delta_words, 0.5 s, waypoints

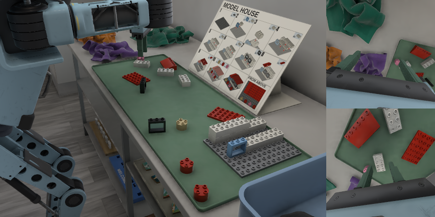R -84 418 1205, 1 100 1, -23 1 -97, 46. L -82 328 1407, 0 100 0, 44 0 -90, 110. Base. Camera 490, 0 50 87, 100 0 0

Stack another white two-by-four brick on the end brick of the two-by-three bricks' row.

R left 7 down 14 away 13 cw 1 L right 0 B500500500
